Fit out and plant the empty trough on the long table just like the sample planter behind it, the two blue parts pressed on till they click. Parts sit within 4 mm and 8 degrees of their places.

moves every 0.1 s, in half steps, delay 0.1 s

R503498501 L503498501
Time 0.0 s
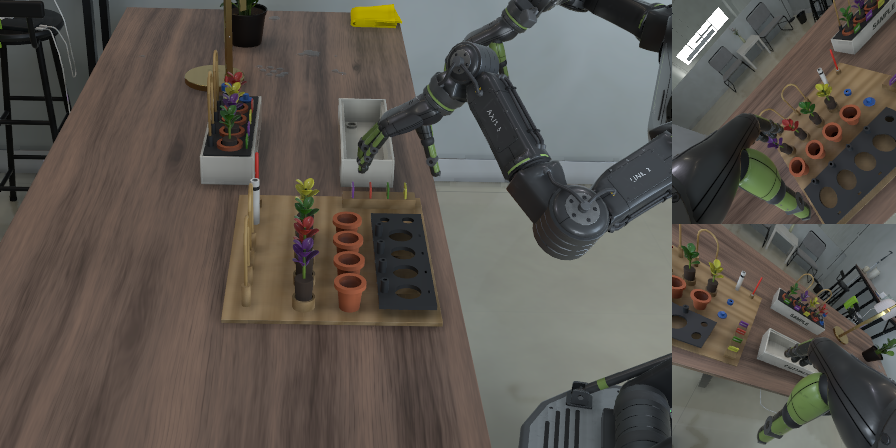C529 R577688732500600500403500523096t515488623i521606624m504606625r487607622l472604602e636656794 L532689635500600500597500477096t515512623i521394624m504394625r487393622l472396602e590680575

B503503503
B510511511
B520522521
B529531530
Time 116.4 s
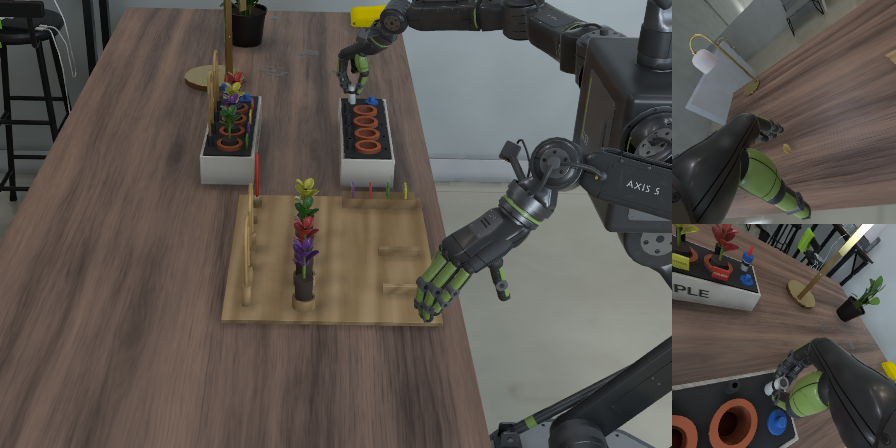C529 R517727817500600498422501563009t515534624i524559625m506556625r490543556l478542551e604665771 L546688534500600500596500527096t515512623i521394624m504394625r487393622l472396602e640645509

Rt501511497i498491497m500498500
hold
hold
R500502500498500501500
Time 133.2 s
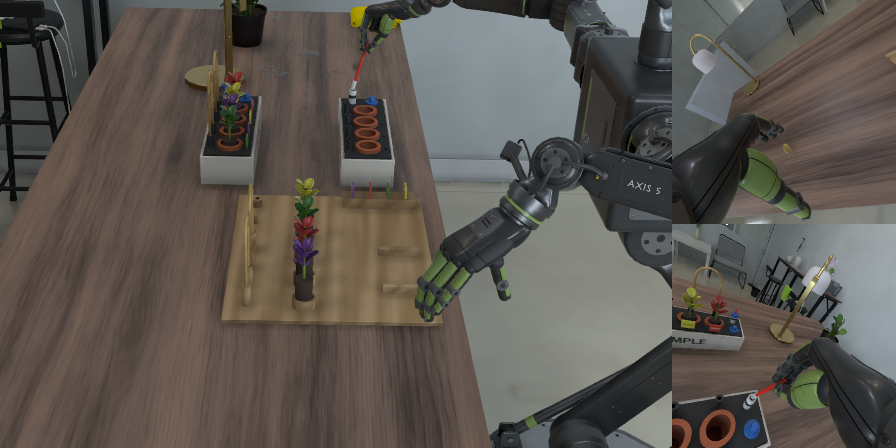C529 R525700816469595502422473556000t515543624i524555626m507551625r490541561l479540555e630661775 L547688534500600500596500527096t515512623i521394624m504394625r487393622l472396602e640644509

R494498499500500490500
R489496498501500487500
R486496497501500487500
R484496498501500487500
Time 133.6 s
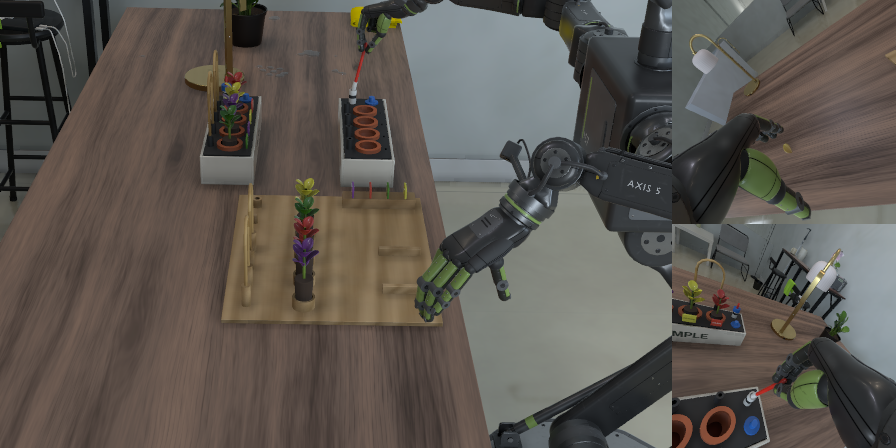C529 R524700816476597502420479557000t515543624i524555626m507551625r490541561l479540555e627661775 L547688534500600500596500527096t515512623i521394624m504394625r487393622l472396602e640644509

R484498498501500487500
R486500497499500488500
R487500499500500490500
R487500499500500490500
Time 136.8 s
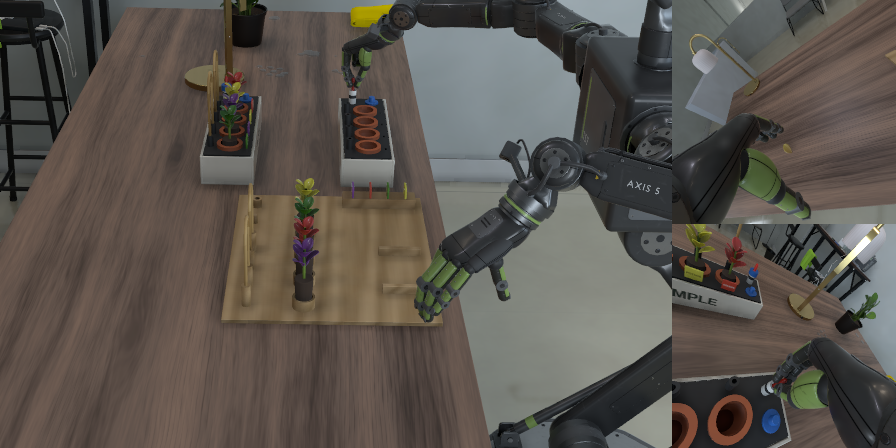C529 R518722816494600501418495556000t515542625i524556626m507552625r490541561l479540555e610664773 L546688534500600500596500527096t515512623i521394624m504394625r487393622l472396602e640644509

Rt500480500i501514500m500514500r499501503l501499503
Ri501514499m500517500r499500503
Rt500489500i499510499m499514500r500500502l500500502
Ri499504500m500507501
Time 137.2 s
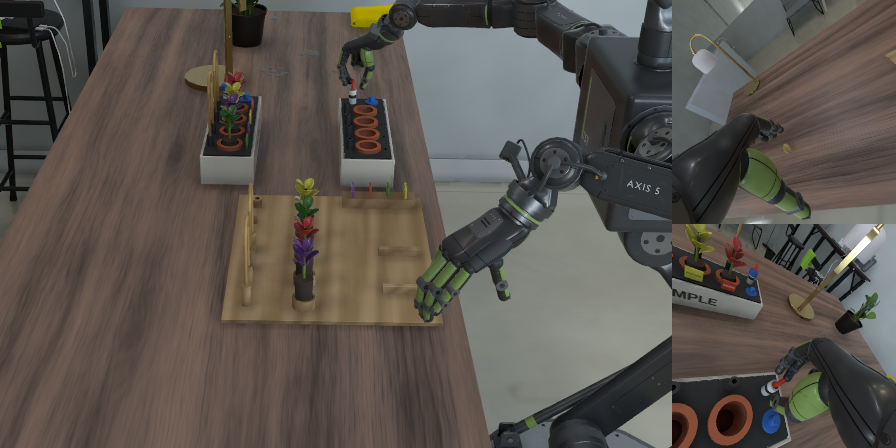C529 R518722816494600501418495556030t515524625i525570625m507569625r490541564l479539558e610664773 L546688534500600500596500527096t515512623i521394624m504394625r487393622l472396602e640644509

Rm500501500r500499501l500500501
Ri500499500
Ri500499500
hold
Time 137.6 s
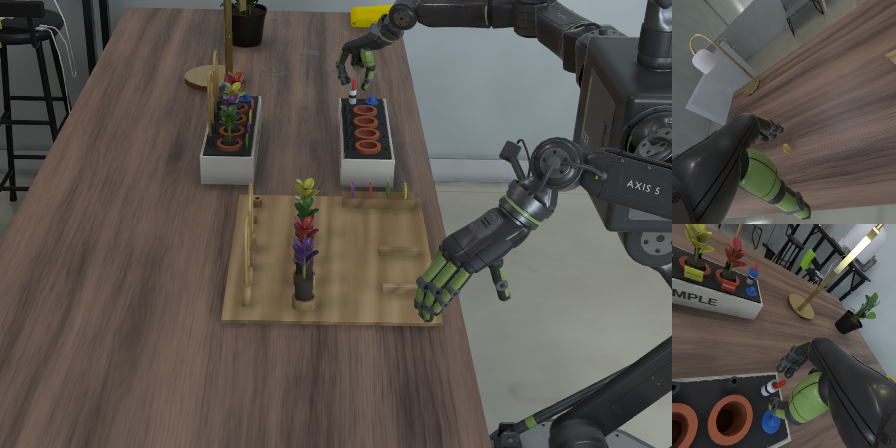C529 R518722816494600501418495556035t515522625i524572625m506572625r490540566l479539560e610664773 L546688534500600500596500527096t515512623i521394624m504394625r487393622l472396602e640644509

hold
R502492499
R502486499
R500478500
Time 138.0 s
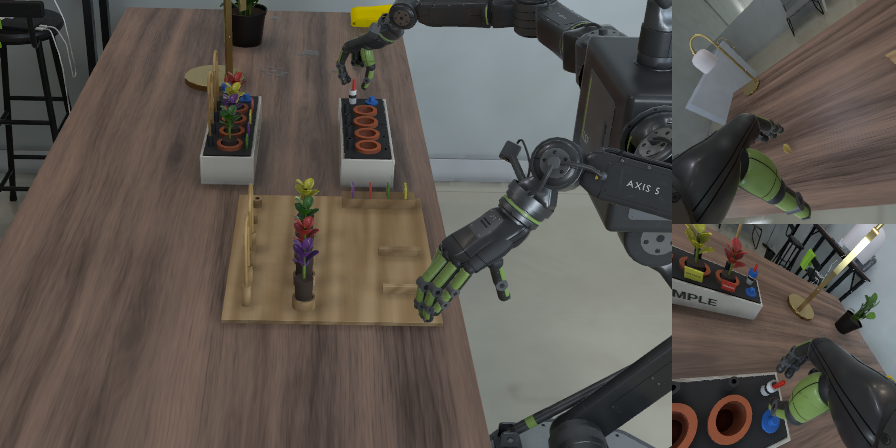C529 R518721816494600501418495556035t515522625i524572625m506572625r490540566l479539560e610664773 L546688534500600500596500527096t515512623i521394624m504394625r487393622l472396602e640644509

R499472498
R499462491500494500500
R497456478502490499500
R491464448501486497500
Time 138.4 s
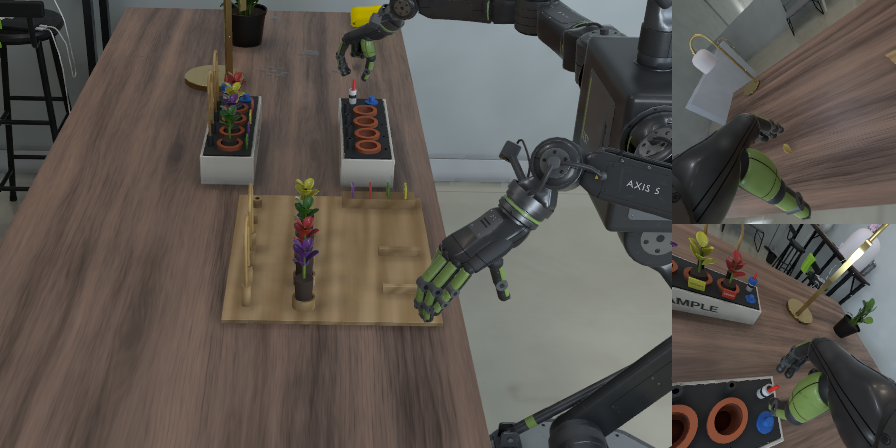C529 R517714814495600502416495553035t515522625i524572625m506572625r490540566l479539560e612662773 L546688534500600500596500527096t515512623i521394624m504394625r487393622l472396602e640644509

R483480417499484498500
R479500401499486498500
R480514400501488497500
R480522400501488497500
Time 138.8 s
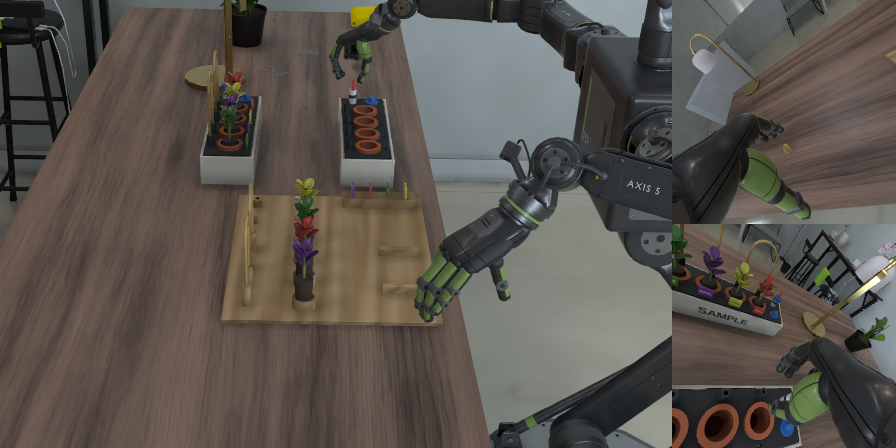C529 R514712798496600501411496545035t515522625i524572625m506572625r490540566l479539560e613662773 L547688534500600500596500527096t515512623i521394624m504394625r487393622l472396602e640644509

R480524400500486500500
R479524398500486500500
R479524398499486498500
R480522400499486498500e469500494
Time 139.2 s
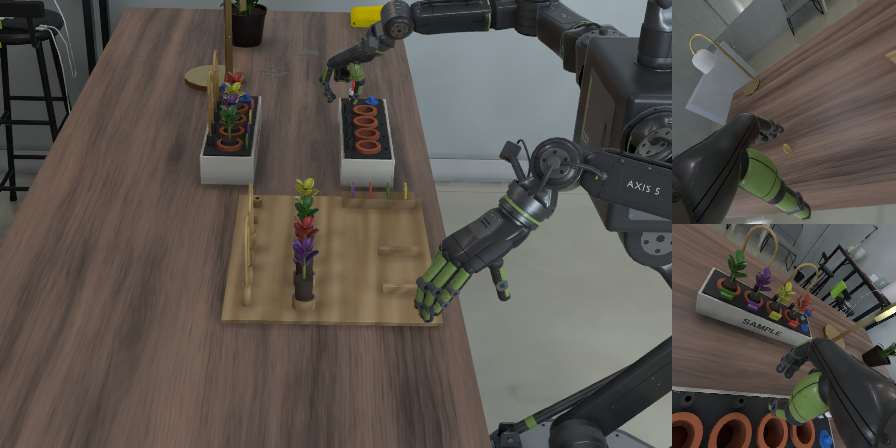C529 R509718776496600501407496536035t515522625i524572625m506572625r490540566l479539560e611663773 L547688534500600500596500527096t515512623i521394624m504394625r487393622l472396602e640644509

R480524400499486498500
R479522401499488498500
R480524400499488498500
R480524400500486500500
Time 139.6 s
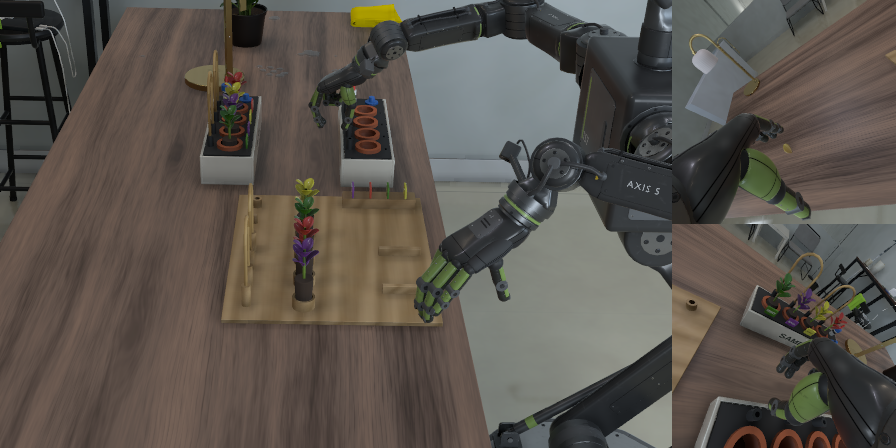C529 R504724751498600500403498525035t515522625i524572625m506572625r490540566l479539560e601665770 L546688534500600500596500527096t515512623i521394624m504394625r487393622l472396602e640644509

R480524400502486499500
R481524401501486497500
R481522401499486498500e447510471
R480522400500486500500e443508466
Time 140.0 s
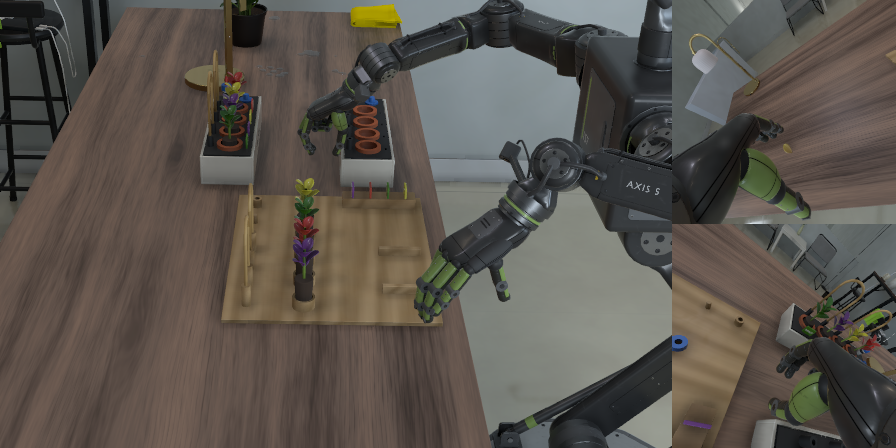C529 R500729732499600500401499516035t515522625i524572625m506572625r490540566l479539560e592667766 L546688534500600500596500527096t515512623i521394624m504394625r487393622l472396602e640644509

R480522400500488500500
R481524401499488498500
R481526404499490498500
R484526412500490500500
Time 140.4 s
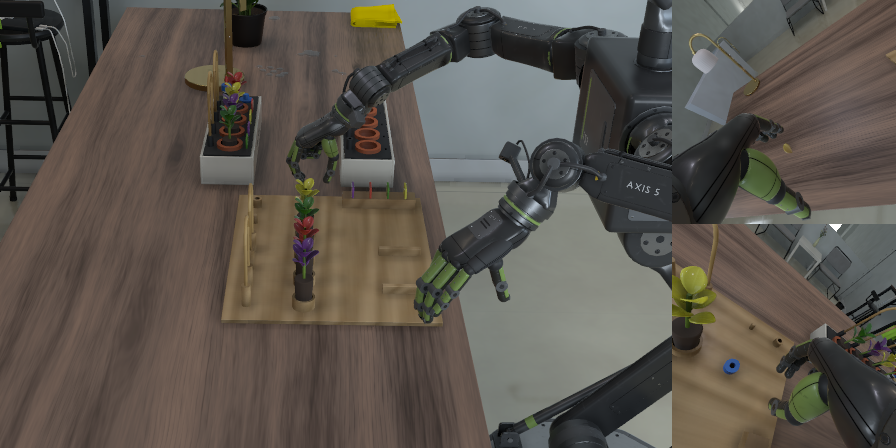C529 R494735708500600500400500506035t515522625i524572625m506572625r490540566l479539560e577672756 L546688534500600500596500527096t515512623i521394624m504394625r487393622l472396602e640644509

R487526424500490500500e459514458
R491522451500492500500
R495518475500494500500
R502512492
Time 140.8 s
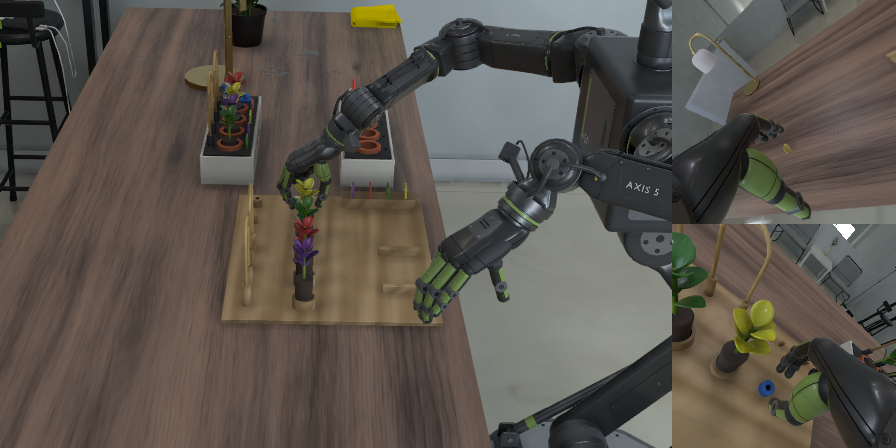C529 R492740696500600501400500501035t515522625i524572625m506572625r490540566l479539560e571674750 L546689534500600500596500527096t515512623i521394624m504394625r487393622l472396602e640644509

hold
hold
hold
hold
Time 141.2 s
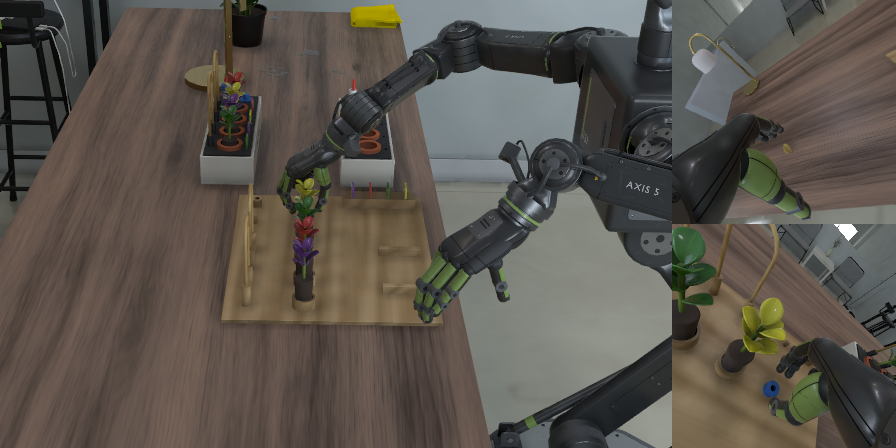C529 R492741696500600501400500500035t515522625i524572625m506572625r490540566l479539560e570675749 L546689534500600500596500527096t515512623i521394624m504394625r487393622l472396602e640644509

hold
hold
R501498504
hold
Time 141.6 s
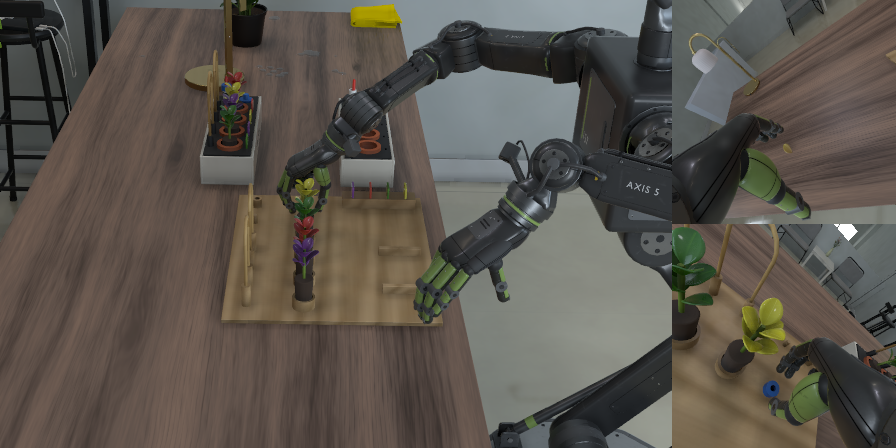C529 R492741696500600501400500500035t515522625i524572625m506572625r490540566l479539560e570675749 L546689534500600500596500527096t515512623i521394624m504394625r487393622l472396602e640644509

hold
hold
R503510501
R503522501
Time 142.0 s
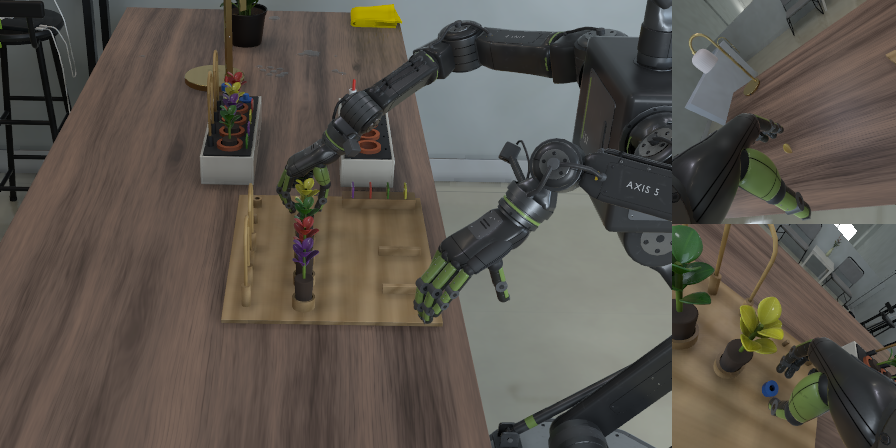C529 R492741696500600500400500500035t515522625i524572625m506572625r490540566l479539560e570675749 L546689534500600500596500527096t515512623i521394624m504394625r487393622l472396602e640644509

R502528499
R503526501
R501516502
R501504502
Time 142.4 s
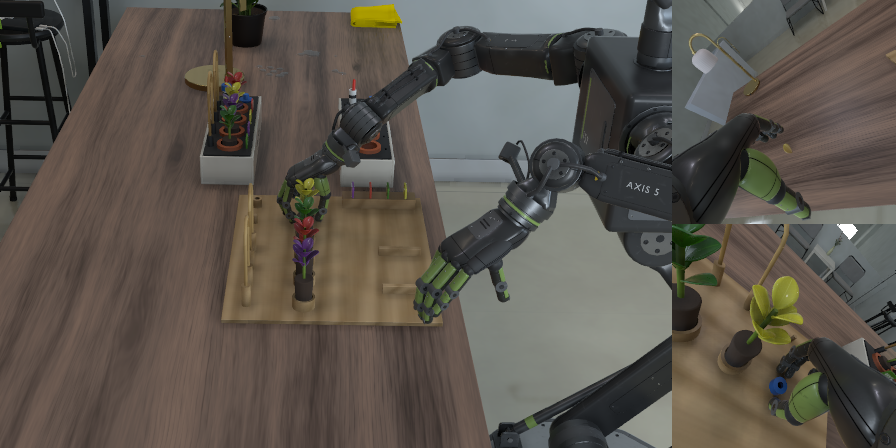C529 R492747696500600500400500500036t515521625i524571625m506572625r490540566l479539560e570678748 L546689534500600500596500527096t515512623i521394624m504394625r487393622l472396602e640644509

R503502501500498500500
hold
hold
Rt501506500i500495500m500496501
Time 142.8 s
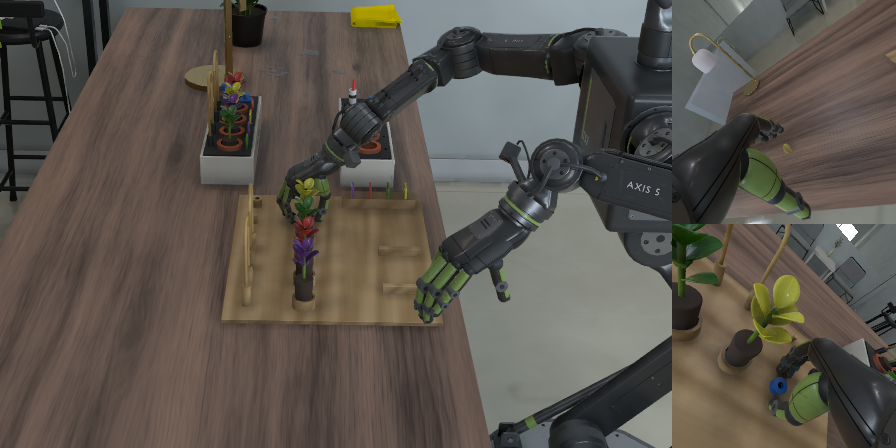C529 R492747696500600500400500499036t515521625i524572625m506572625r490540566l479539560e570678748 L546689534500600500596500527096t515512623i521394624m504394625r487393622l472396602e640644509

Rm500496500
Rt500506500i500494500m500495500
Rt500507500i500494500m500494500
Rt500507499i500495500
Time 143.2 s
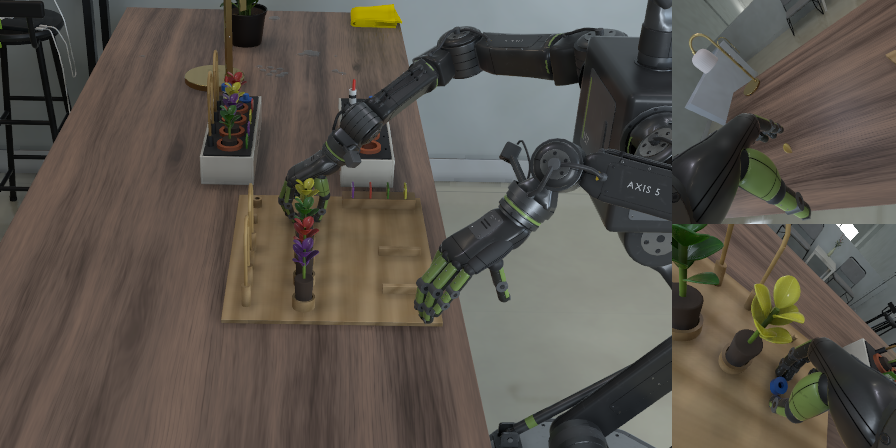C529 R492747696500600500400500499025t515525625i524565626m506566625r490540566l479539560e570678748 L546689534500600500596500527096t515512623i521394624m504394625r487393622l472396602e640644509

Rt500507499i500494500m500495500
Rt500507500i500494500m500494500
Rt500501500i500499500m500494500
Rt501505499i499497499m500498499
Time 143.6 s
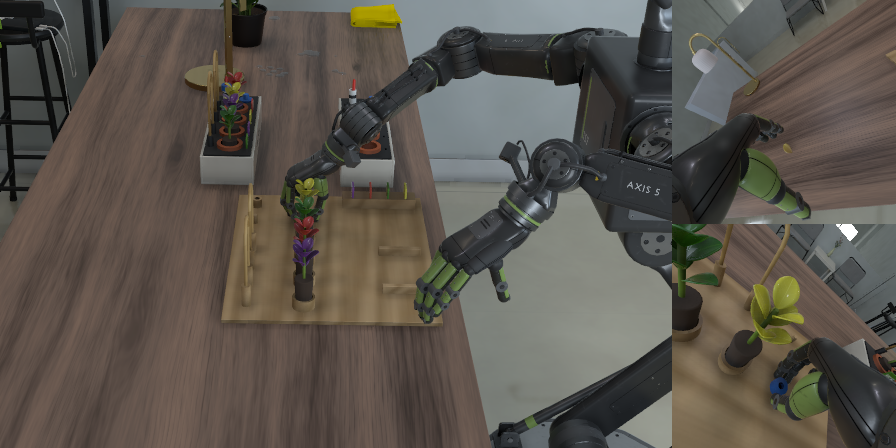C529 R492747696500600500400500499018t514528625i524561626m506562626r490540566l479539560e570678748 L546689534500600500596500527096t515512623i521394624m504394625r487393622l472396602e640644509

Rt501511497i499495498m500497498r500501498l500500498
Rt502517495i499492498m499495497r500500497l501500497
Ri499493498r500500497
Rt502517495i498491497m500493497r500500497l501501497
